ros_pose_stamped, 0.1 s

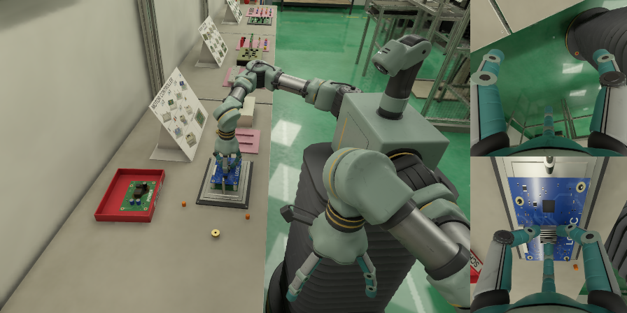R 466 -200 78, 0 -3 -100, -77 63 -2, 25, tips 0 -22 146, 19 11 146, -15 9 145. L 299 397 311, 0 0 -100, 0 -100 0, 142, tips 0 82 147, 71 -41 147, -71 -41 147. Base. Camera 492 703 823, -5 -79 -61, -100 5 1
right_pose: {position: {x: 0.4661, y: -0.2003, z: 0.0785}, orientation: {x: 0.427, y: -0.904, z: 0.014, w: 0.005}}
right_gripper: {position: 0.0251}
right_thumb: {thumb_x: 0.0000, thumb_y: -0.0224, thumb_z: 0.1460}
right_index: {index_x: 0.0185, index_y: 0.0109, index_z: 0.1457}
right_middle: {middle_x: -0.0154, middle_y: 0.0088, middle_z: 0.1449}
left_pose: {position: {x: 0.2988, y: 0.3968, z: 0.3109}, orientation: {x: 1.000, y: 0.000, z: -0.001, w: 0.001}}
left_gripper: {position: 0.1421}
left_thumb: {thumb_x: 0.0000, thumb_y: 0.0820, thumb_z: 0.1466}
left_index: {index_x: 0.0711, index_y: -0.0410, index_z: 0.1465}
left_middle: {middle_x: -0.0711, middle_y: -0.0411, middle_z: 0.1465}
base: {forward: 0.0000, left: 0.0000, turn_left: 0.000}

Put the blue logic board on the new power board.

right_pose: {position: {x: 0.4660, y: -0.2003, z: 0.0754}, orientation: {x: 0.427, y: -0.904, z: 0.014, w: 0.005}}
right_gripper: {position: 0.0106}
right_thumb: {thumb_x: 0.0000, thumb_y: -0.0065, thumb_z: 0.1389}
right_index: {index_x: 0.0004, index_y: -0.0038, index_z: 0.1347}
right_middle: {middle_x: -0.0011, middle_y: 0.0008, middle_z: 0.1372}
base: {forward: 0.0000, left: 0.0000, turn_left: -0.001}
